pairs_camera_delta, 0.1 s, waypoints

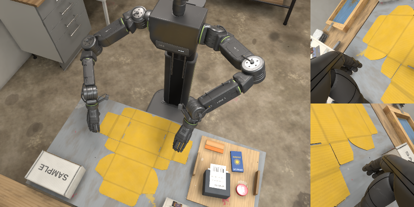R -315 104 1304, -5 40 91, 6 91 -40, 81, tips 13 -10 103, 18 89 104, 3 90 105, -11 90 102, -24 88 86. L 122 173 1126, 10 48 87, 61 -72 33, 81, tips 13 10 103, 18 -89 104, 3 -90 105, -11 -90 102, -24 -88 86. Base. Camera 2109, -1 -53 -85

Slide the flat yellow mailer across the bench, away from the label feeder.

R: position x=+1 y=+14 z=+25 rotation rx=-0.3 ry=-0.1 rz=-0.2 thumb thumb_x=+0 thumb_y=+0 thumb_z=+0 ring ring_x=+0 ring_y=+0 ring_z=+0 little little_x=+0 little_y=+0 little_z=+0 | L: position x=+20 y=+62 z=+60 rotation rx=+0.9 ry=+4.2 rz=+3.8 | base forward=+0 left=-1 turn_left=+0.0
